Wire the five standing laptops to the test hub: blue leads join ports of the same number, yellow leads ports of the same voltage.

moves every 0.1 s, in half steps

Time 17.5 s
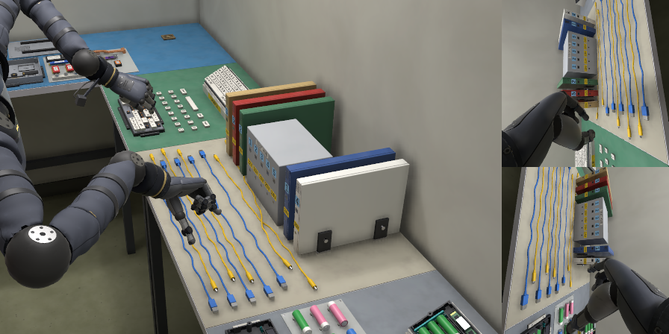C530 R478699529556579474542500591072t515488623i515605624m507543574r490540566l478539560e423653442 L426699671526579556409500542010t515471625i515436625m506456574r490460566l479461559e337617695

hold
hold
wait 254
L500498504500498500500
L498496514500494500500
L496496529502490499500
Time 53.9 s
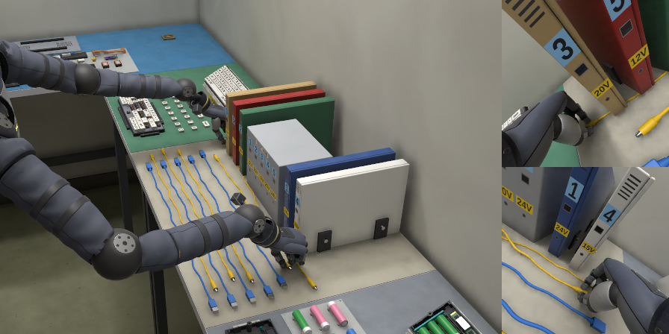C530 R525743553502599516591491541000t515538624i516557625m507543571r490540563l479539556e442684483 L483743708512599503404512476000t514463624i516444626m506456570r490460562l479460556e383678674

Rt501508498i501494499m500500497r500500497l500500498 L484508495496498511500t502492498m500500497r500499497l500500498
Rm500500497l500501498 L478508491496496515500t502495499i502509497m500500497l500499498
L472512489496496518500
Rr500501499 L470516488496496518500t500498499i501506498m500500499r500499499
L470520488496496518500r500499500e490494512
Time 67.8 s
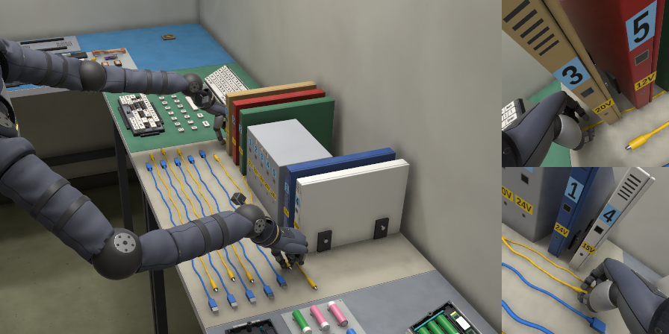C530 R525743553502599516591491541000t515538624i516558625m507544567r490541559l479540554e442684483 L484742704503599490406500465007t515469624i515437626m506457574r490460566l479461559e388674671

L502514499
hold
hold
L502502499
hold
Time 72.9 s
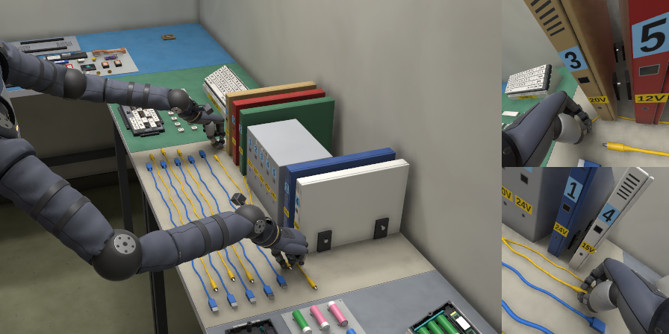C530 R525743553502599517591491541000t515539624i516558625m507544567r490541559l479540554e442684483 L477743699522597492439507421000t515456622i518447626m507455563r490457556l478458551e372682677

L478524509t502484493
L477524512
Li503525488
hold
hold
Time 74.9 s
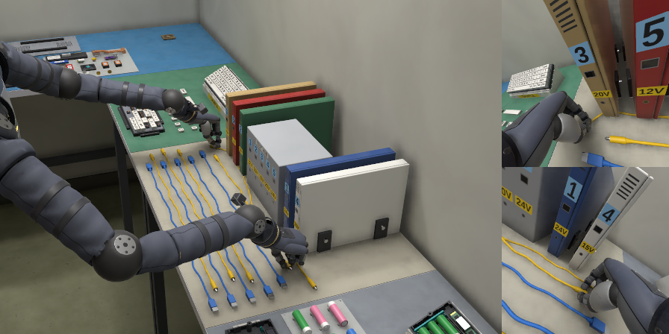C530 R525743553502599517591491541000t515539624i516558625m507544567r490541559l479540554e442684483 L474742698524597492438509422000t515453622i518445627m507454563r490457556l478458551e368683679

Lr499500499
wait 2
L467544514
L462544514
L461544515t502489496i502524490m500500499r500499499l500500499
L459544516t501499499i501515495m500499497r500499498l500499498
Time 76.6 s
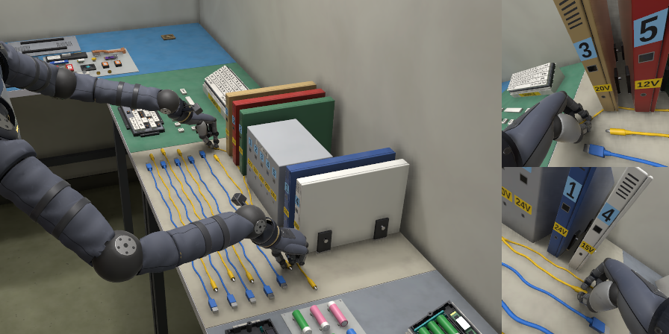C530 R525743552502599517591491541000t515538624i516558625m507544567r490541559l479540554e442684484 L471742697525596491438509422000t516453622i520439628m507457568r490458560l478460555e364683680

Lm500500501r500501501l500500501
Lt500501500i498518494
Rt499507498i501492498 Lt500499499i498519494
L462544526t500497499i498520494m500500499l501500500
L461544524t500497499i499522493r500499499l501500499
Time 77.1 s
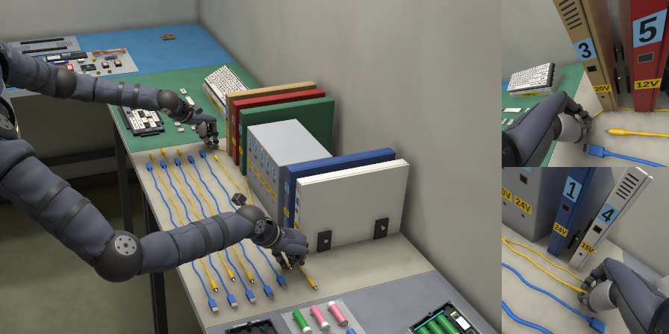C530 R525743552502599517591491541000t515538624i516558626m507543567r490541559l479540554e442684484 L472742697525596491437509423000t516453622i519440628m507457569r490459561l478460555e364683680

L459544525t501496498i500522492
R497504504 L457544526t500502500i499516495
L458544523t500505502i498512497
Lt500503501i498516495
L460544522m500500501r500500501l500500501
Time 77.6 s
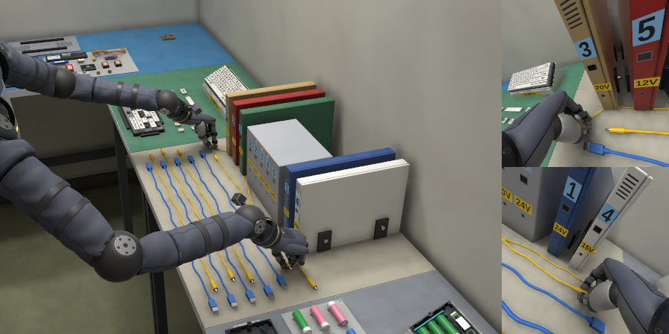C530 R525743552502599517591491541000t515538624i516557626m507543567r490541559l479540554e442684484 L471742697525596491437509423000t515456623i519440628m507457568r490459560l479460555e363683681

hold
L460544522t500499500
hold
L460544522
L460544522
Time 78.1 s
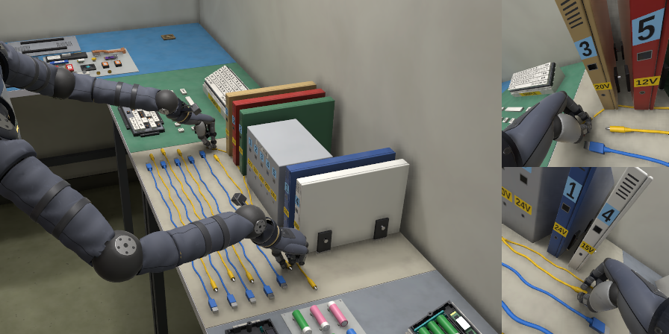C530 R525743553502599517591491541000t515538624i516557626m507543567r490541559l479540554e442684484 L470742697525596491437509422000t516455622i519442627m507457569r490459561l478460555e363683681

R498498505 L498502505500500500500
hold
L490506512499498503500t500498499i500513496
L495506503
R501500497 L503506496t501495498i502507497
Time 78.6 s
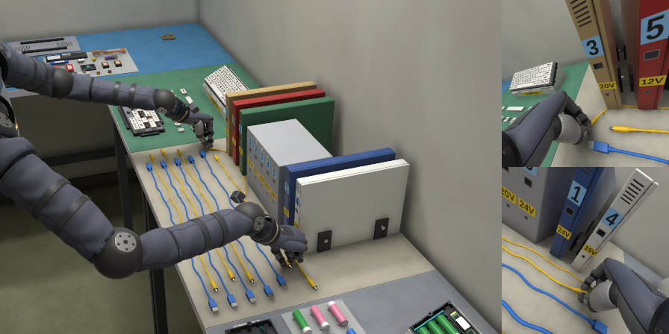C530 R524743554502599516591492542000t514538624i516557626m507543567r490541559l479540554e442684484 L469742698526596491438509422000t514459624i517449625m507457569r490459561l478460555e362684681

R502502495 L504506496
L504506496t501498499i501504498
R500500500 Li500502499
L500506500
R503500501 Lm500500499r500500499
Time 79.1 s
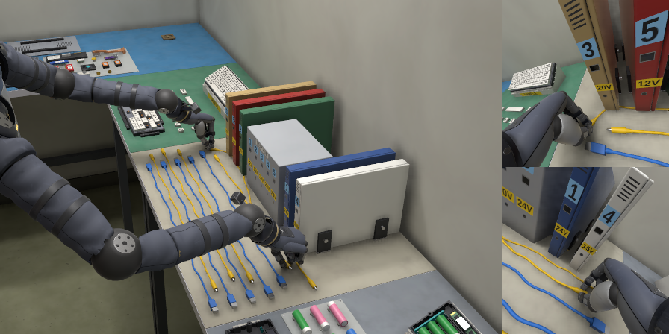C530 R525743553502599516591491541000t514538624i516557626m507543567r490541559l479540554e442684483 L470742697525596491438509422000t515461624i517451625m507457569r490459561l478460555e363684681

R502502504 L500506500i500501500
L498506501t500497499
Rt502507498 Ll501500499
R501500502 Li501503498
R500500504 L498508501
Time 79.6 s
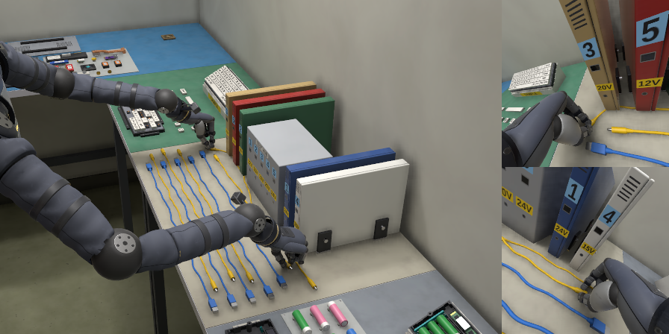C530 R525743553502599516591491541000t514538624i516557626m507543567r490541559l479540554e442684483 L470742698525596491438509422000t514460623i517448626m507457568r490459560l479460555e363683681

Li501504498
hold
hold
hold
L499506498
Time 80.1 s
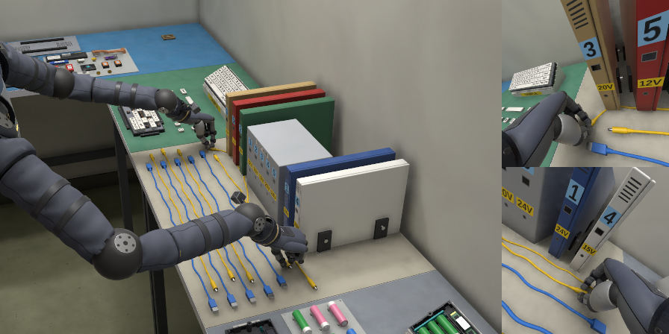C530 R525743553502599516591491541000t514538624i516557626m507543567r490541559l479540554e442684484 L470742698525596491438509422000t514459623i518447625m507457568r490459560l479460555e363683681

L499498498
L502490499500500504500i500506499
L511478504504502512500
L516470505507506519500i500504499
R501500497 L517474503507506519500
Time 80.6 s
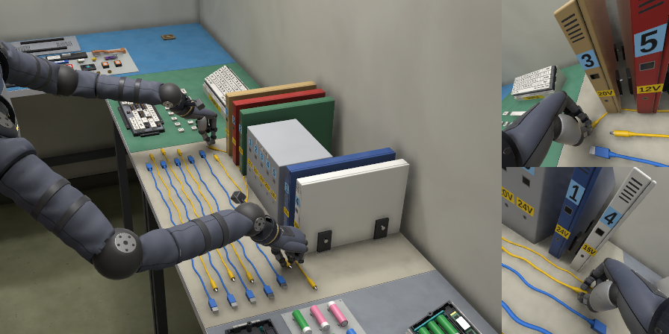C530 R525743554502599516591491541000t515538624i516557626m507543567r490541559l479540554e442684484 L471738698517598493436506424000t514460623i517449626m507457568r490459560l479460555e367681681

L514482502506504517500
L507490501503502510500
L502496499
hold
hold
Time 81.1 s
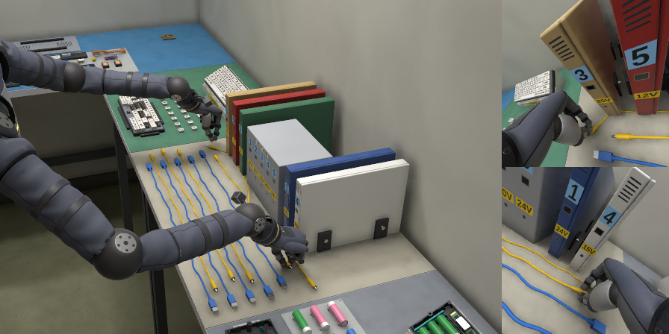C530 R525743553502599516591491541000t515538624i516557626m507543567r490541559l479540554e442684484 L473735699510599495434503425000t514460623i517449626m507457568r490459560l479460555e371679680

hold
hold
L500498500
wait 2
Li501503499
hold
Li501502499
Lt500503501i499494501
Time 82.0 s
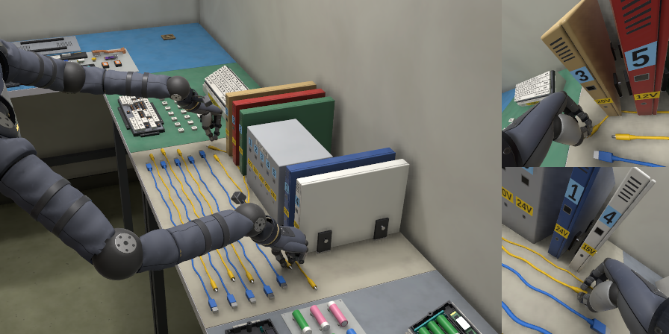C530 R525743553502599516591492541000t515538624i516557626m507543567r490541559l479540554e442684484 L473735699510599495434503425000t514460623i518448626m507457568r490459560l479460555e371679680

Lt500519504i498475504m500500502r500500501l500500501
Lt498540503i497457501m500500504r500500502l500500502
Lt501545499i499456497m500500506r500501505
Lt501535496r500501505l500500502
Lt502519495i500482495r500501503l500500502
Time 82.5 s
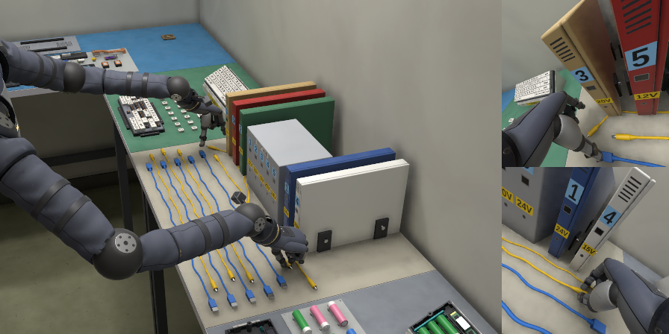C530 R525743553502599516591492541000t515538624i516557626m507543567r490541559l479540554e442684484 L473735699510599495434503425063t515508624i516403626m507457574r490460565l479460557e371679680

Lt501508498
Lt500503499
Lt501501500l500501501
Lt500494501i500504500l500501501
Lt500486501i500512500
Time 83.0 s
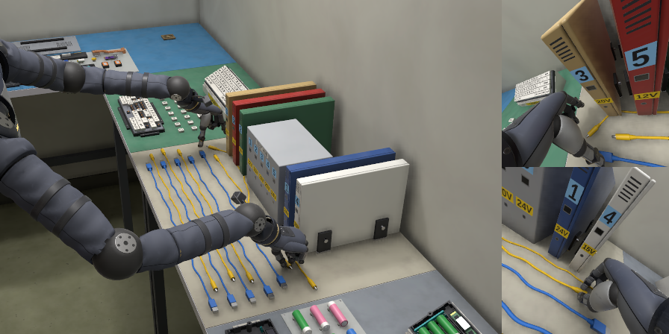C530 R525743553502599516591491541000t515538624i516557626m507543567r490541559l479540554e442684484 L473735699510599495434503425065t516510624i516402626m507457574r490460566l478461559e371679680

hold
Lt500488498
Lt500490492i500507488
Lt500487483i500511482
Lt500490485i500510484
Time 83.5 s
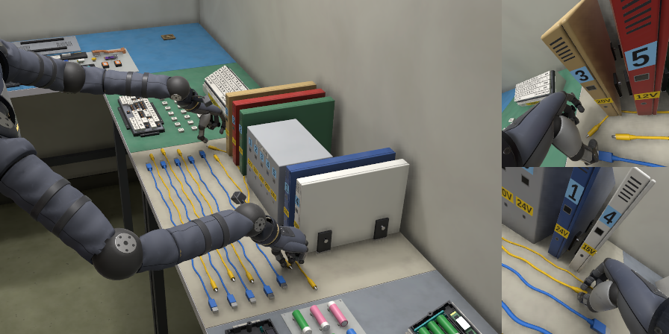C530 R525743553502599516591491541000t515538624i516557626m507543567r490541559l479540554e442684484 L473735699510599495434503425034t516488613i516420612m507457574r490460566l478461559e371679680

Lt501489490i501510492
Lt501489496i501511498
Lt501489499i501512500
Lt501490499i501505500
Li501505500
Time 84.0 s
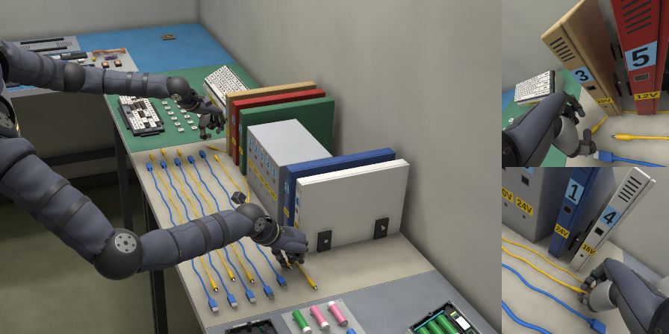C530 R525743553502599516591491541000t515538624i516557626m507543567r490541559l479540554e442684484 L473735699510599495434503425013t517473606i517433608m507457574r490460566l478461559e371679680

Lt499505499i500502499m500500499
Lt500504500i500502500m499500500
Lt500501500
Lm500500501
Lt500496500
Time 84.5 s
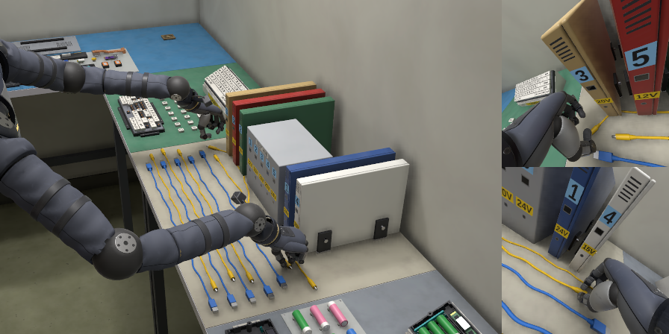C530 R525743553502599516591491541000t515538624i516557626m507543567r490541559l479540554e442684484 L473735699510599495434503425012t517473606i518435608m506457574r490460566l478461559e371679680

Lt500499499i500502499
Lt500497499i501505498m500500497r500499498l501500498
Lt501500500i500501500m500499500r500500501l501500501
Lt500497500i500502500m500500499r500500499l501500500
Lt500499501i499498501m500500502r500500501l500500501
hold
Rt502507498 L500502500i500498500
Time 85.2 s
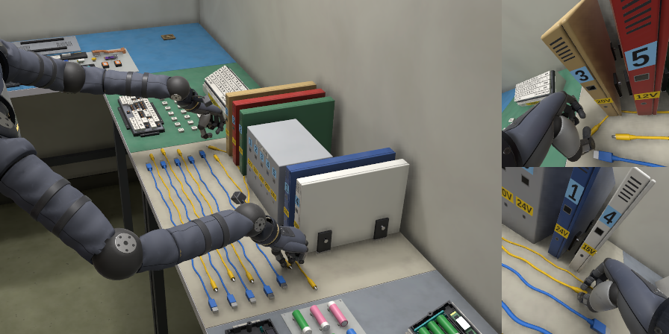C530 R525743553502599516591491541000t515538624i516557626m507543567r490541559l479540554e442684484 L473735699510599495434503425008t517470606i518437608m506457574r490460566l479461559e371679680

L504510498500498500500i500499500
L507520496499494503500
L510530497497492504500
L514536497496490502500
L512536496498492501500
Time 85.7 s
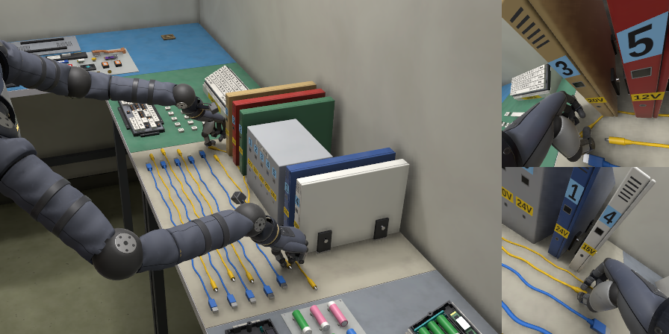C530 R525743553502599516591492541000t515538624i516557626m507543567r490541559l479540554e442684484 L476742698508599494439500421009t517470607i518436608m506457575r490460566l479461559e376681676

L505532497500494500500
L502524499
L500516500
L500508500
hold
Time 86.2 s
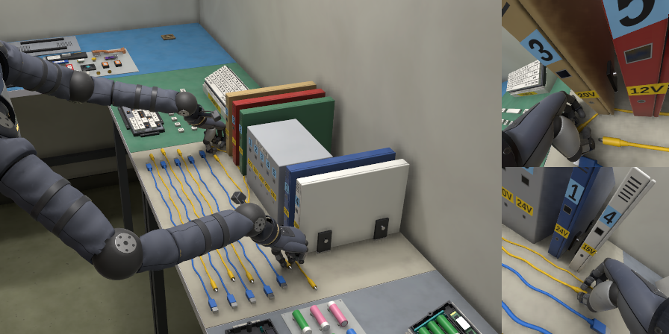C530 R525743553502599516591492541000t515538624i516557626m507543567r490541559l479540554e442684484 L476747698508599494440500420009t517470607i518436608m506457575r490460566l479461559e378683673

hold
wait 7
L500502500
hold
L500502500
L500502500
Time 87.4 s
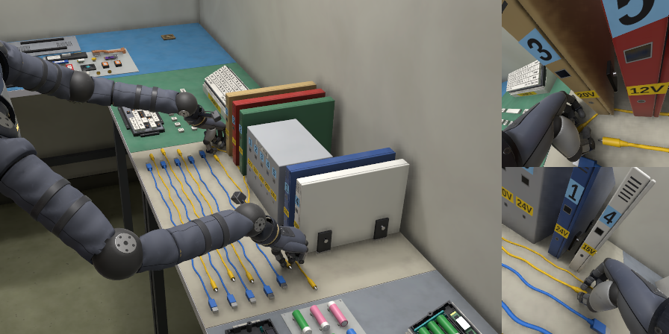C530 R525743553502599516591492541000t515538624i516557626m507543567r490541559l479540554e442684484 L476747698508599494440500420009t517470607i518436608m506457575r490460566l479461559e378683673

hold
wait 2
Lt500495500i500505500
hold
hold
Li500505500
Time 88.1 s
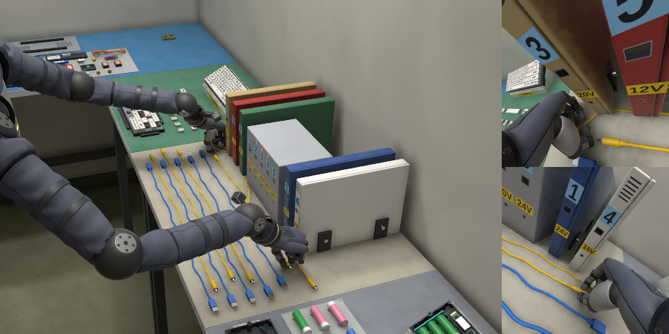C530 R525743553502599516591492541000t515538624i516557626m507543567r490541559l479540554e442684484 L476748698508599494440500420002t517466607i518440608m506457575r490460566l479461559e378683673

Lt500499500i500505500
Lt500499500i501505500
Lt500498500i501505500
Lt500497500i501505500
Lt500501499i500501499
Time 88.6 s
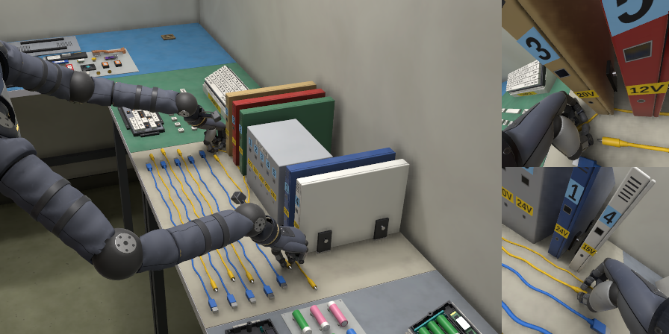C530 R525743553502599516591491541000t515538624i516557626m507543567r490541559l479540554e442684484 L476748698508599494440500420000t517464607i519446609m506457575r490460566l479461559e378683673

L500502500t500498498i500503498m500500498r500500498l500500499
Lt500496498i500504498m500500497r500500497l500500497
Lm500500497
Lm500500497r500500497
L500502500m500500497r500500497l501499498
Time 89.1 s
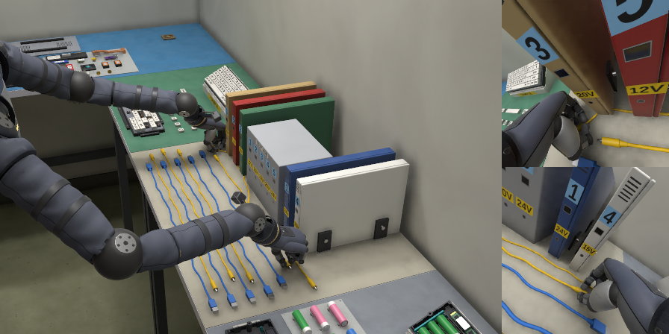C530 R525743553502599516591491541000t515538624i516557626m507543567r490541559l479540554e442684484 L476748698508599494440500420000t517463606i519447608m507456571r490460563l478461556e378683673

L500504500i501504498m500500497
Lm500500497r500499498l500499498
Lt501496498m500500497l500499498
Li501504497m500500497r499499498
Lm500499498
Lm500499498r500499498l500500499
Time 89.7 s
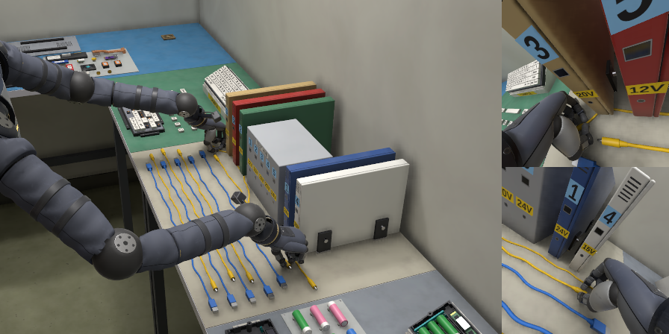C530 R525743553502599516591491541000t515538624i516557626m507543567r490541559l479540554e442684484 L476748698508599494440500420000t518463606i520447608m507455565r490458558l478459553e378683673

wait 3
Rt500507498
hold
hold
L500504500503500501500i500503498m500500501
L500504500506500499500t500499499i500499499m500501504r500501502l500500502
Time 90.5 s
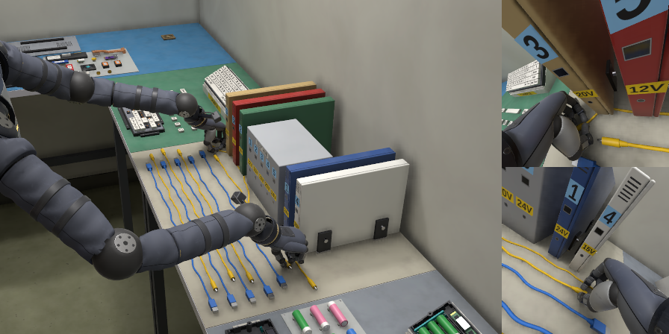C530 R525743553502599516591491541000t515538624i516557626m507543567r490541559l479540554e442684484 L476748698508600495440501420000t518463606i519447608m507455565r490458558l478459553e379683673

L499504498510500497500t500502500i499494500m500500506r500502507l501501505
L500506500510500497500t500504501i499493500r499500505l501502504
L500508500i499493500m500500506r500500504l500501502
L498510501t500504502i499496501m500501504r500500502l500500502
R500502500 L498510501501500502500r500501503l500500502
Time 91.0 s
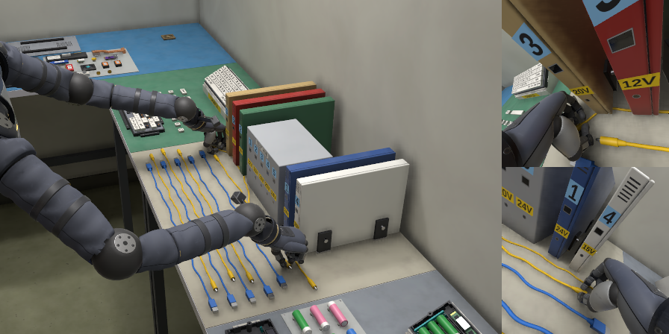C530 R525743553502599516591491541000t515538624i516557626m507543567r490541559l479540554e442684484 L476748698510599501440507420002t518465604i518439607m507456573r490459564l478461557e378684672

Lt500504503i500500501r500500502
Lt500505503r500500501l500500502
hold
Lt500500503i500504501
Lt500498502i500505500
hold
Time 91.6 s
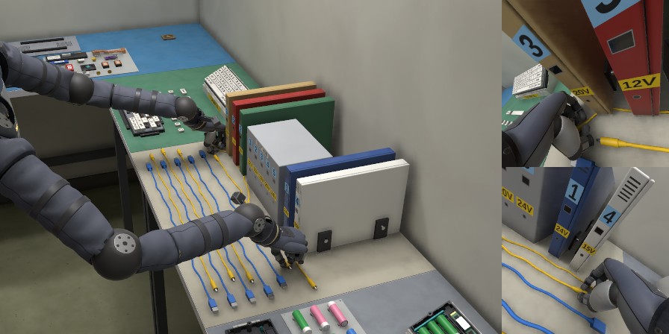C530 R525743553502599516591491541000t515538624i516557626m507543567r490541559l479540554e442684484 L476748698509600501440507420000t518465606i518442608m507457574r490459566l478461560e378684672

Lt500498501i501505500
Lt500498501i501505500
Lt500502501i500501500
Lt500499499i500503498l501500499
Lt500496498i500505497m500500497r500500497l501500497
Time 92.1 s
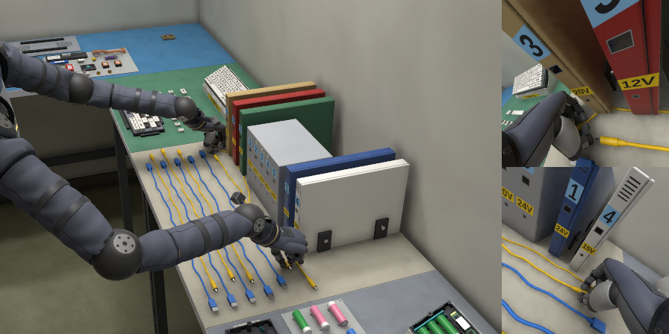C530 R525743553502599516591491541000t515538624i516557626m507543567r490541559l479540554e442684484 L476748698510600501440507420000t518464605i519445608m507457574r490459566l479461560e378684672

Li501505498
Lm500500497r500500497
Lm500500497r500500497l501500497
hold
Lm500500497r500500497
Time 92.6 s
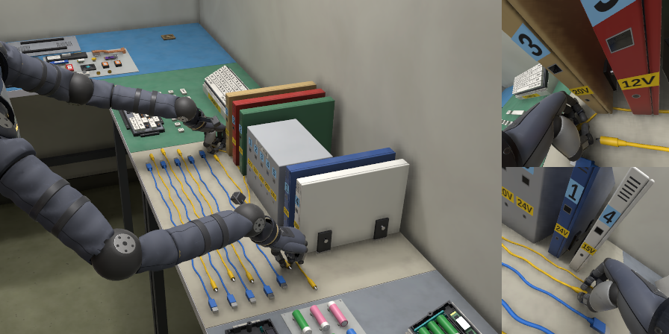C530 R525743553502599516591491541000t515538624i516557626m507543567r490541559l479540554e442684484 L476748698510600501440507420000t518463605i519446607m507457569r490460561l479461555e378684672

Lm500500497r500500497l500500498
hold
L500512500m500500497r500499497l500500498
hold
hold
L500508500t501493498i501506497m500499499r499499499l500499499
